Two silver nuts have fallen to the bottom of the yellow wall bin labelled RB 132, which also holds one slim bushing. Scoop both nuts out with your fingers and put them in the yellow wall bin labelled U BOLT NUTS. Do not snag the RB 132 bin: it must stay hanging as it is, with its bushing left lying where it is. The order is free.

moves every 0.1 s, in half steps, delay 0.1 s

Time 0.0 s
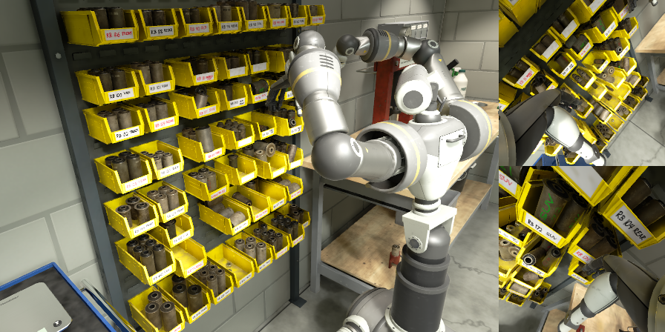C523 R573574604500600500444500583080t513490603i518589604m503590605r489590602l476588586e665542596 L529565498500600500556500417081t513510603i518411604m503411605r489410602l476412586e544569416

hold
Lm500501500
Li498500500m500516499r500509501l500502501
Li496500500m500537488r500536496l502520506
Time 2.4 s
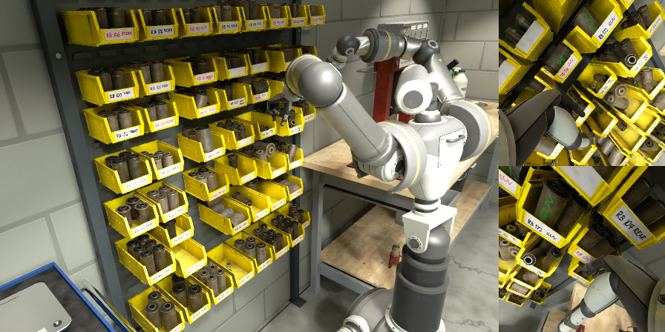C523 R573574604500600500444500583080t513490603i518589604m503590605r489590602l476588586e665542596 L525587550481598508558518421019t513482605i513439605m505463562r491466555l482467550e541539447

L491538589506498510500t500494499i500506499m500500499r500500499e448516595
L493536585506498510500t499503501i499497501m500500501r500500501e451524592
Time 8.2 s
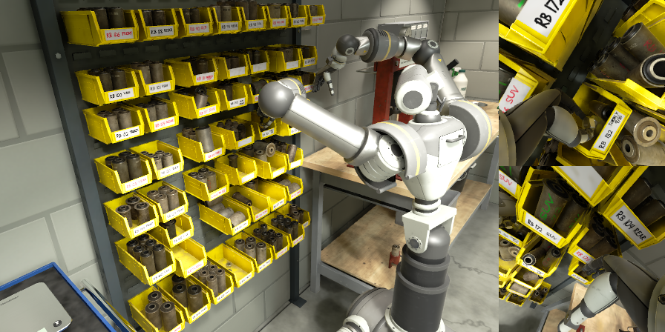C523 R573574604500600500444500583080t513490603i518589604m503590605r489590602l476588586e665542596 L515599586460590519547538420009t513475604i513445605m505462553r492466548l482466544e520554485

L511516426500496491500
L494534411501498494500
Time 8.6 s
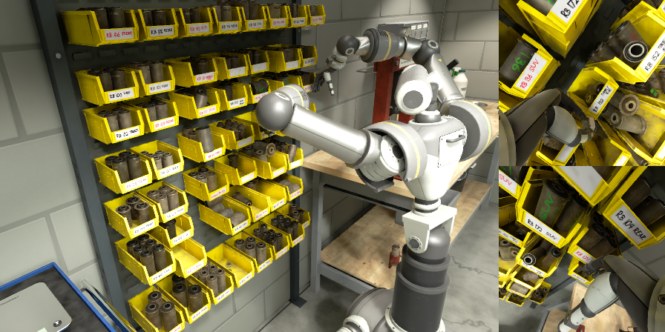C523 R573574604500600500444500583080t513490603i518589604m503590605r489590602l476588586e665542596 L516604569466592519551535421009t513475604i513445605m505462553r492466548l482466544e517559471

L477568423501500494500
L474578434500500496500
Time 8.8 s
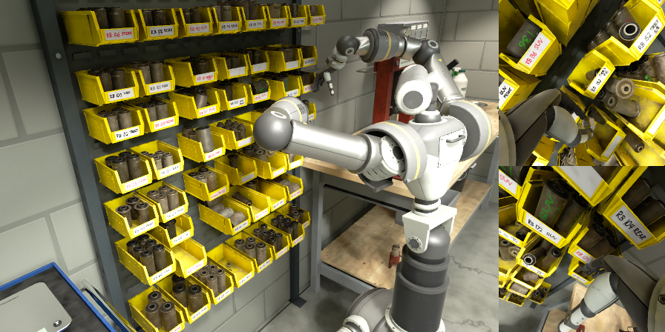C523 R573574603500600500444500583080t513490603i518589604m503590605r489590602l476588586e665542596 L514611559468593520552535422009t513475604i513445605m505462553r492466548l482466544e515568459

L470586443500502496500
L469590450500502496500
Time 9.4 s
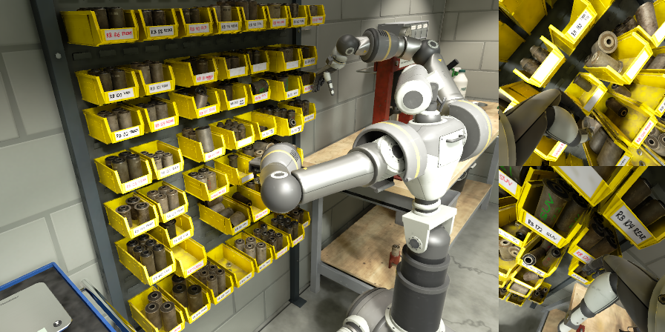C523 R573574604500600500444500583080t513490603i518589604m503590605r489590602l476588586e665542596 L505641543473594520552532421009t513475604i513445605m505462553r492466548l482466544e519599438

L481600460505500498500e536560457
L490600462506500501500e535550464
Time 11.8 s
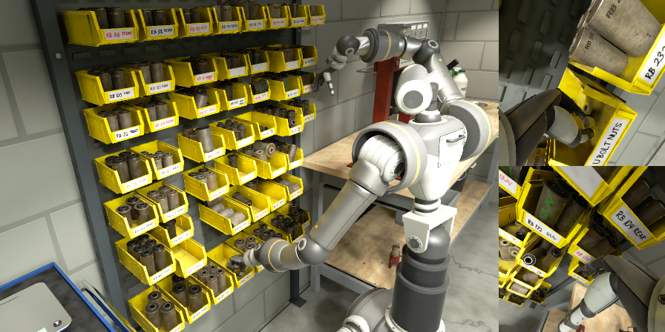C523 R573574604500600500444500583080t513490603i518589604m503590605r489590602l476588586e665542596 L478745545460591492558518421009t513475604i513445605m505462553r492466548l482466544e545666474

Lt503486496r500499499l500499499
hold
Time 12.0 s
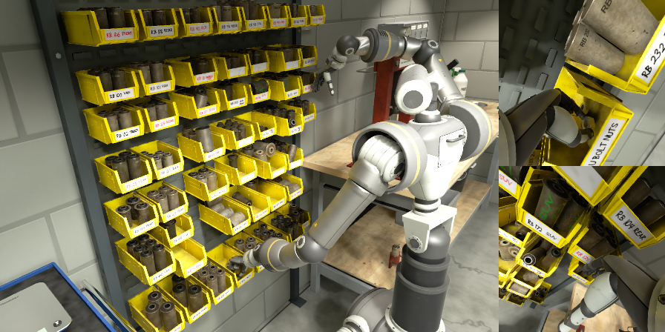C523 R573574604500600500444500583080t513490603i518589604m503590605r489590602l476588586e665542596 L478747545462592491559516421009t513475604i513445605m505462553r492466548l482466544e544666476

L500500500
hold
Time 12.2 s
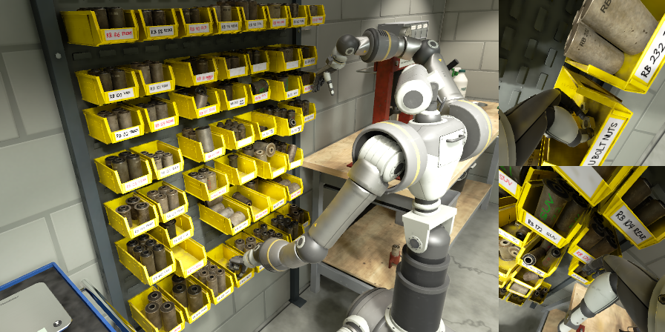C523 R573574604500600500444500583080t513490603i518589604m503590605r489590602l476588586e665542596 L478747545462592491559516421009t514475604i513445605m505462553r492465547l482465543e544666476

L500502500t501490497i501509498r500499500
L500506500t500497499i500503499r500499500
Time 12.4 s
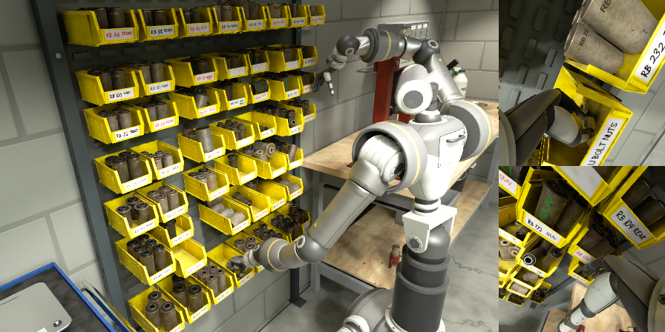C523 R573574604500600500444500583080t513490603i518589604m503590605r489590602l476588586e665542596 L478747545462592491559516421009t514475604i513445605m505462553r492465547l482465543e544666476

L500508500t500501500i500499500r500501500
Lr500501500
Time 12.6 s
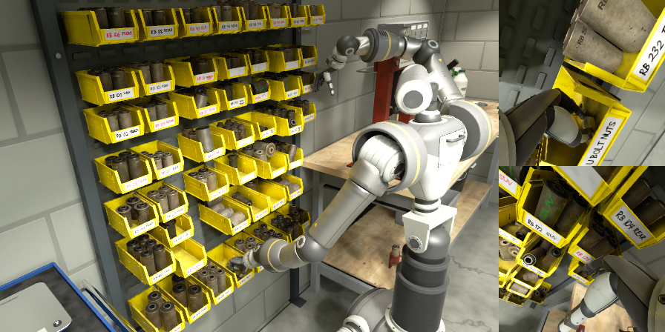C523 R573574604500600500444500583080t513490603i518589604m503590605r489590602l476588586e665542596 L478748545462592491559516421010t514476604i513444605m505462553r492464547l482465543e545666477

L500500500t500501500
L501488498503500504500t500501500i500499500e494496484
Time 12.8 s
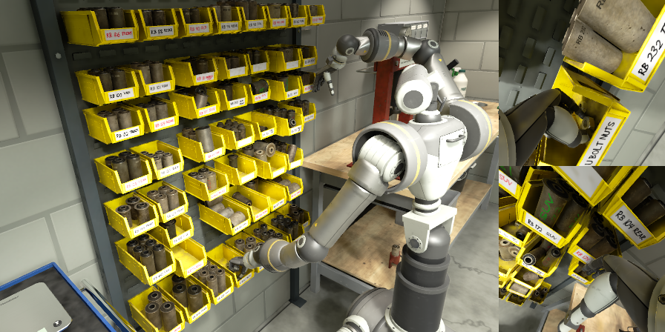C523 R573574604500600500444500583080t513490603i518589604m503590605r489590602l476588586e665542596 L478748545462592491559516421011t513476604i513443605m505462553r492465547l482465543e545666477

L502474496506500505500t500503500i500498500e497496470
L508462493508500506500t500504500m500500501r500500501l500500501
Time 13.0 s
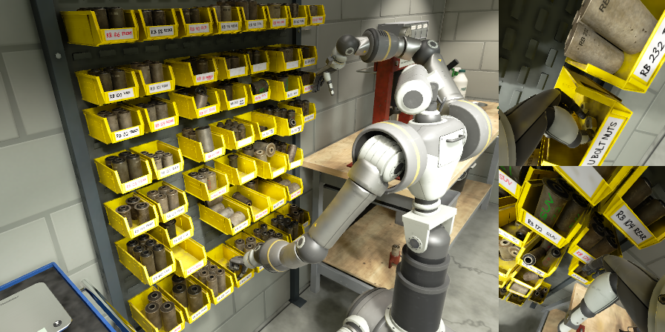C523 R573574604500600500444500583080t513490603i518589604m503590605r489590602l476588586e665542596 L478746545460591492558518421012t513477604i513443605m505462553r492465547l482465543e544666476

L517456484510500507500m500501505r500501503l500501501
L528456469513500504500m500500505l500502504
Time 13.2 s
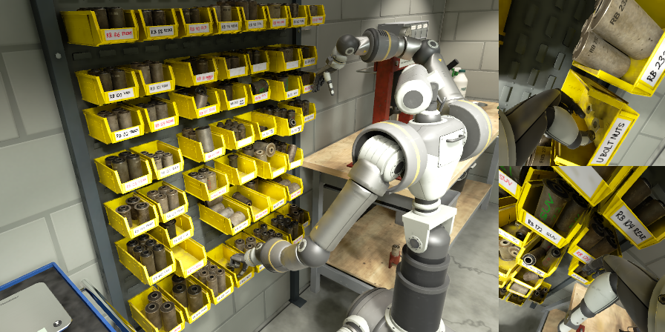C523 R573574604500600500444500583080t513490603i518589604m503590605r489590602l476588586e665542596 L480741544458591495558522422016t513480605i513441605m505462553r492465548l482465543e545666471

L540456459517502501500m500500505r500501506l501503504
L555456449518504495500m500500505l501501505
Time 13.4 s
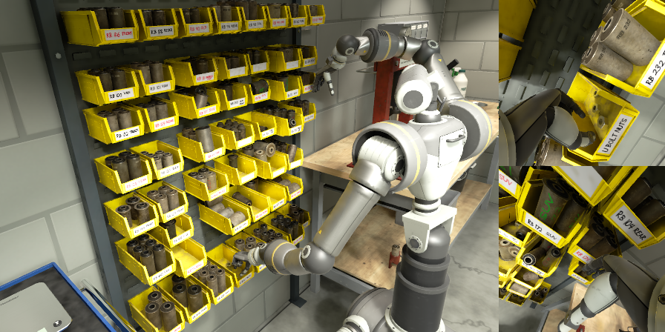C523 R573574604500600500444500583080t513490603i518589604m503590605r489590602l476588586e665542596 L483736540457590500557527423016t513481604i513441605m505463557r492466550l482466545e546665463

L564452444516506490500t499500500m500500502
L554432457514508489500m500500502l500500502
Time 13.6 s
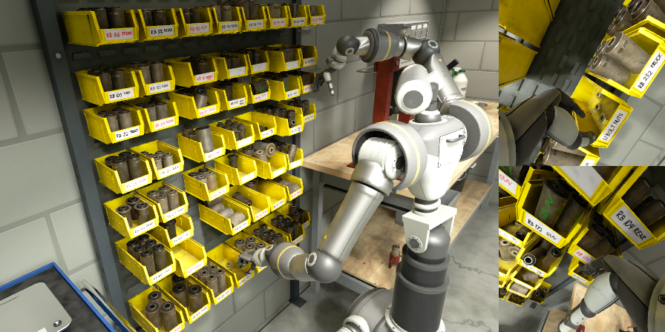C523 R573574604500600500444500583080t513490603i518589604m503590605r489590602l476588586e665542596 L490731534459591507557531424017t513481604i513441605m505463560r492467554l482467548e549664452

L536410475511508490500m500500502r500500501l500500501e470432424
L526398488511506492500l500500501e458424440
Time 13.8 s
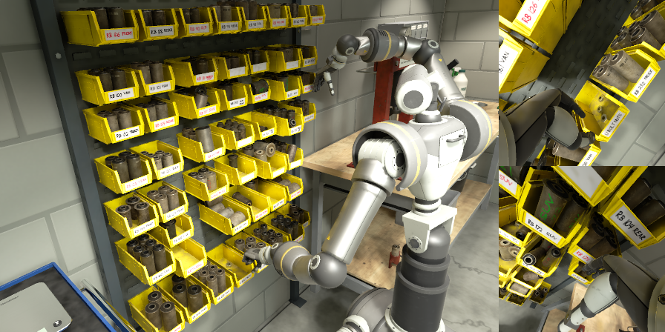C523 R573574603500600500444500583080t513490603i518589604m503590605r489590602l476588586e665542596 L495723530463592513556533424017t513481604i513441605m505463560r492467554l482467549e549659442

L520394496510506494500
L513392500509506495500
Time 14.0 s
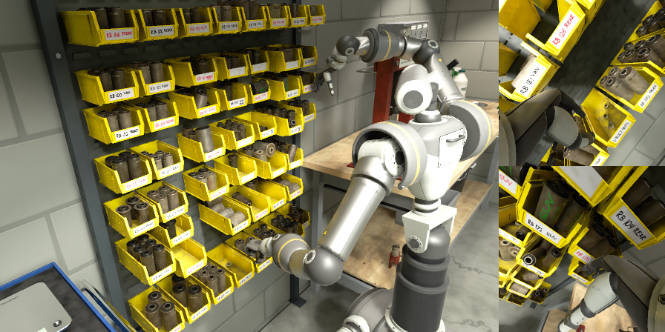C523 R573574604500600500444500583080t513490603i518589604m503590605r489590602l476588586e665542596 L498711529466593517555534424017t512481604i513441605m505463562r492467555l482467550e545650435

L510392503506506496500
L509394504506504496500
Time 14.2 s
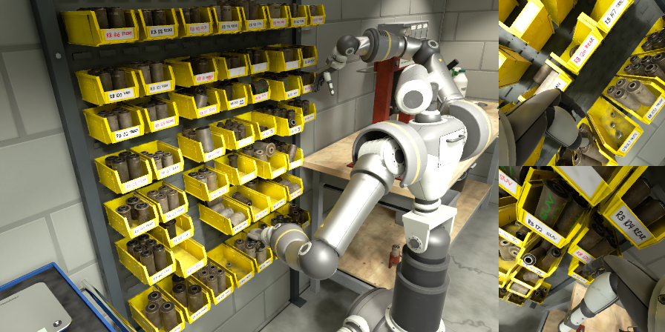C523 R573574604500600500444500583080t513490603i518589604m503590605r489590602l476588586e665542596 L500699530468592521554536424017t512481604i513441605m505463562r492467555l482467550e540642430

L508394506506504496500e456408486
L505394509504504495500e454402494
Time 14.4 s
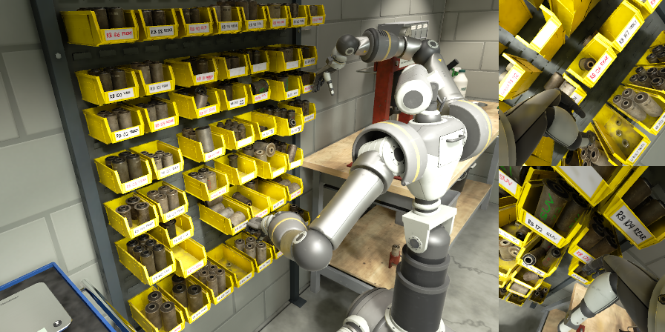C523 R573574604500600500444500583080t513490603i518589604m503590605r489590602l476588586e665542596 L501687530470592523553537424017t512481604i513441605m505463562r492467555l482467550e536633428

L505394513500504496500
L501394521497502496500
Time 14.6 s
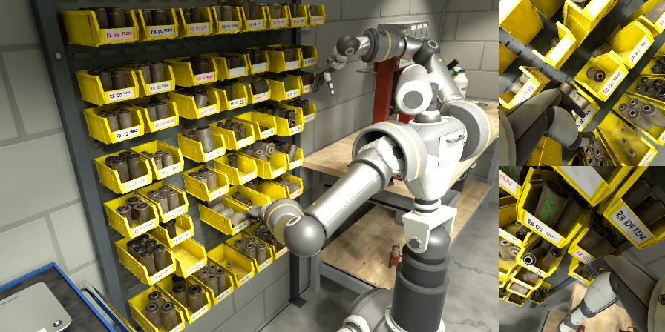C523 R573574604500600500444500583080t513490603i518589604m503590605r489590602l476588586e665542596 L501676531472593525553537423017t512481604i513441605m505463562r492467555l482467550e531622427

L500394529495502497500
L504396533494500499500
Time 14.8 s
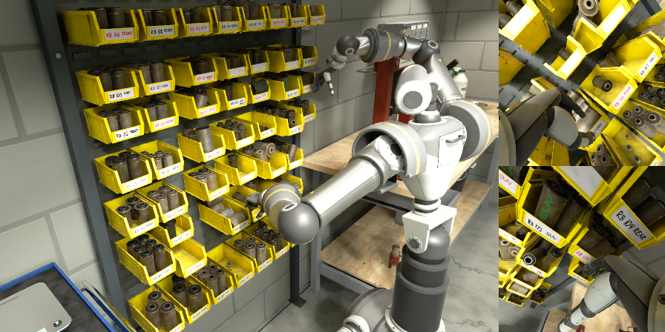C523 R573574604500600500444500583080t513490603i518589604m503590605r489590602l476588586e665542596 L502664534473593524552535422017t512481604i513441605m505463562r492467555l482467550e527614428

L510398538494500499500
L518400542495500502500
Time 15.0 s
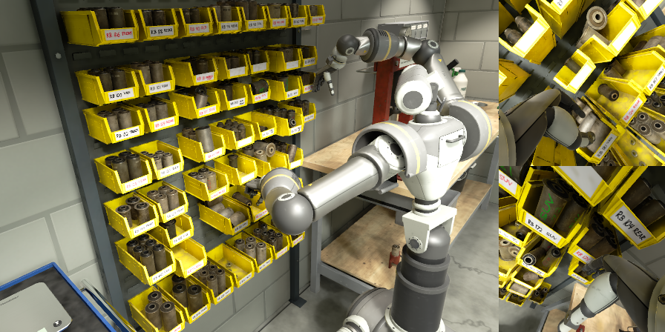C523 R573574604500600500444500583080t513490603i518589604m503590605r489590602l476588586e665542596 L502652538473594521552533421017t512481604i513441605m505463562r492467555l482467550e524609430

L523402540498498504500
L528404540
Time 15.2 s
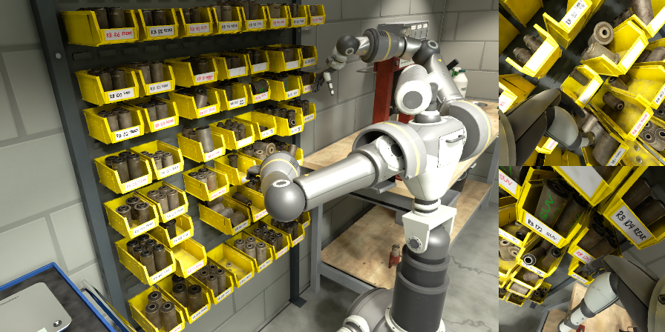C523 R573574604500600500444500583080t513490603i518589604m503590605r489590602l476588586e665542596 L505641542473594520552532421017t512481604i513441605m505463562r492467555l482467550e520603435

L528406542500498504500
L529408545500498504500
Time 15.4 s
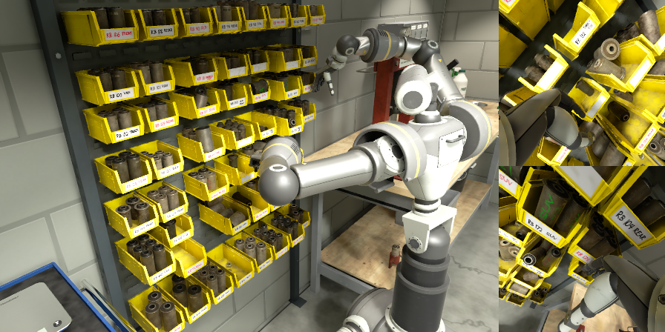C523 R573574603500600500444500583080t513490603i518589604m503590605r489590602l476588586e665542596 L508631547472594520552532421017t512481604i513441605m505463562r492467555l482467550e517595440

L529414550500498504500e489410561
L529420556500498504500
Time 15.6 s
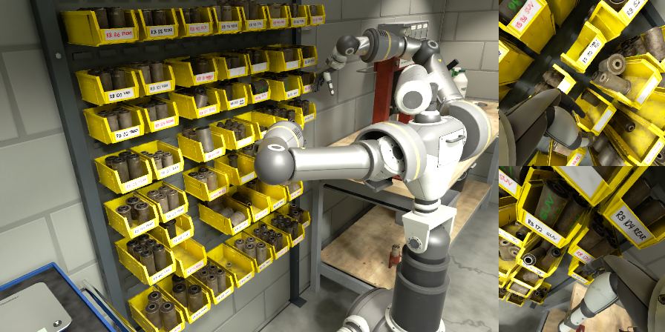C523 R573574604500600500444500583080t513490603i518589604m503590605r489590602l476588586e665542596 L511621552469593519552534422017t512481604i513441605m505463562r492467555l482467550e515585446

L526428561500500504500
L521438568500500504500
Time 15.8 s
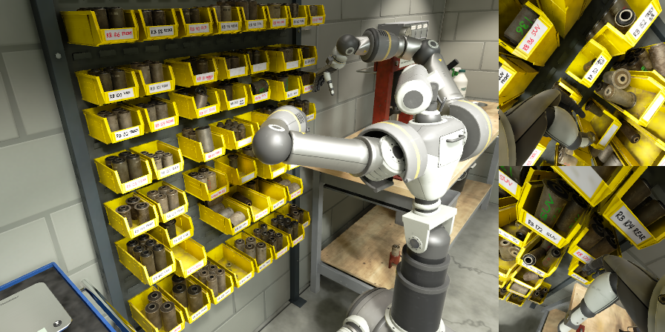C523 R573574603500600500444500583080t513490603i518589604m503590605r489590602l476588586e665542596 L514612558468593519552534422017t512481604i513441605m505463562r492467555l482467550e515575454

L517450575498500504500
L515460580498500504500
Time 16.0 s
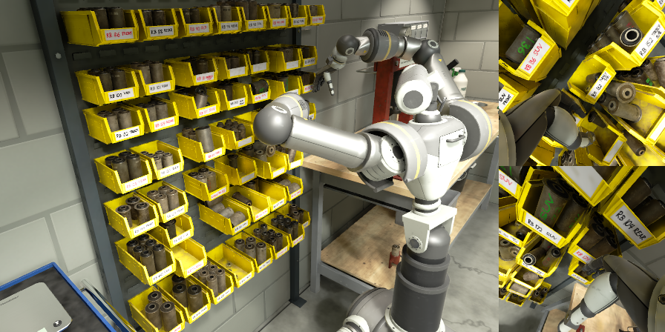C523 R573574604500600500444500583080t513490603i518589604m503590605r489590602l476588586e665542596 L516606566466592519552535422017t512481604i513441605m505463562r492467555l482467550e516565462

L511468579498500504500
L499478571499502506500
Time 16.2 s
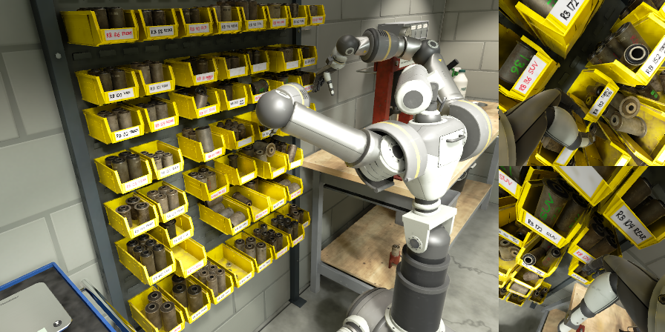C523 R573574604500600500444500583080t513490603i518589604m503590605r489590602l476588586e665542596 L518602575465592518551535422017t512481604i513441605m505463562r492467555l482467550e518558472

L488486558500504509500e506492552
L480496541502506510500e500504533
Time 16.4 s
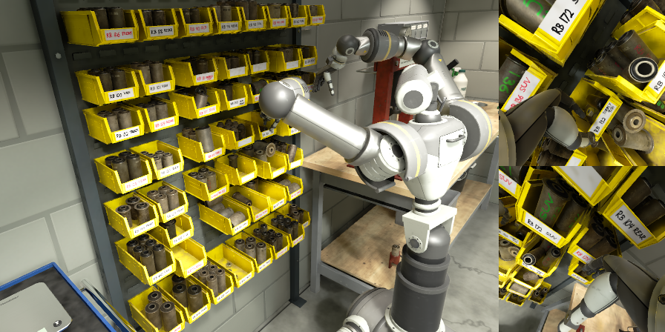C523 R573574604500600500444500583080t513490603i518589604m503590605r489590602l476588586e665542596 L517599583463591518550536421017t512481604i513441605m505463562r492467555l482467550e520554480

L478500527502506510500
L488500512
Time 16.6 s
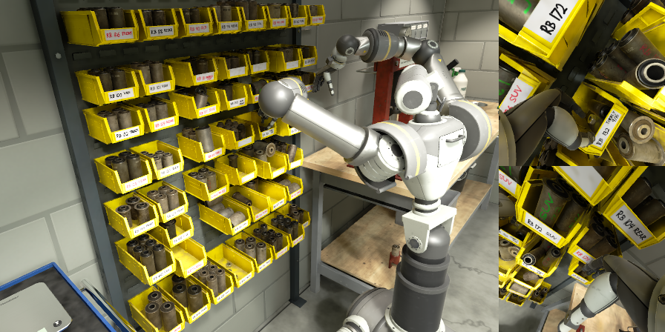C523 R573574604500600500444500583080t513490603i518589604m503590605r489590602l476588586e665542596 L515599587460590519547538420017t512481604i513441605m505463562r492467555l482467550e520554484

hold
L500500500502500501500
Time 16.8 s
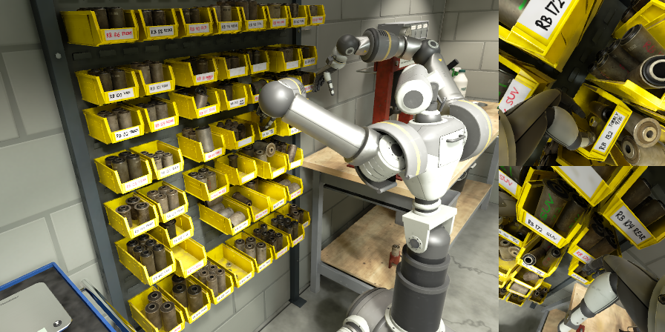C523 R573574603500600500444500583080t513490603i518589604m503590605r489590602l476588586e665542596 L514599588459589519545539420017t512481604i513441605m505463562r492467555l482467550e520554485

hold
hold
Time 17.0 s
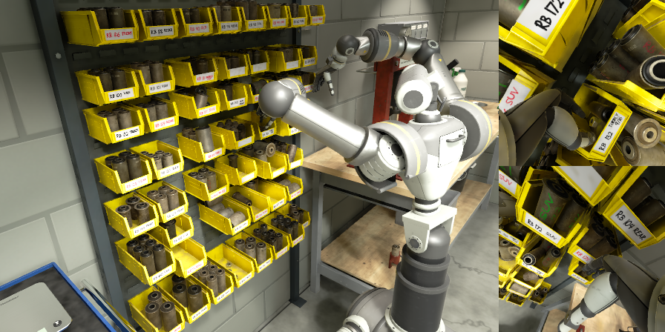C523 R573574604500600500444500583080t513490603i518589604m503590605r489590602l476588586e665542596 L514599588458589520545539420017t512481604i513441605m505463562r492467555l482467550e520554485

L491502509504504506500
L481504522507510514500
